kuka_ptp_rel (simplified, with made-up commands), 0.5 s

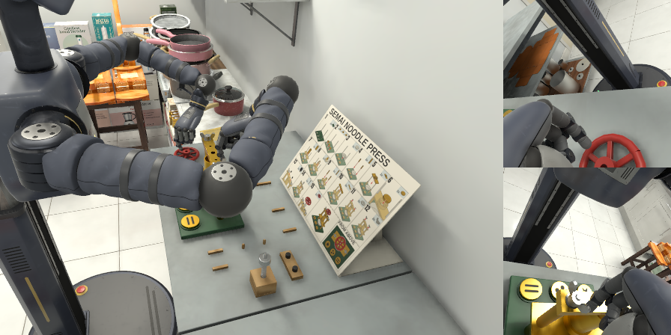R joints 87 35 -77 88 125 -101 -86, 457 -121 216, -1 1 -100, -83 56 1, 27, tips 15 19 124, 14 80 126, 6 44 74, -10 40 66, -22 39 59. L joints 84 59 -103 101 120 -82 -107, 392 258 53, 0 0 -100, 80 61 0, 23, tips 15 -21 124, 15 -73 125, 6 -43 74, -10 -41 66, -21 -39 60. Torso joints 641. Base. Camera 224 -850 726, 29 76 -57, 94 -34 4

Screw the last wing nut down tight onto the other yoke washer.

R: PTP_REL {A1 -0.49, A2 5.90, A3 0.92, A4 7.50, A5 1.01, A6 0.92, A7 2.18}
R: GRIP(23.4)
R: SET_index({index_x 0.8, index_y -5.2, index_z -0.8})
L: PTP_REL {A1 0.25, A2 0.23, A3 0.09, A4 0.19, A5 0.15, A6 -0.24, A7 0.05}
L: GRIP(22.7)
SET_torso({t1 -2.5})
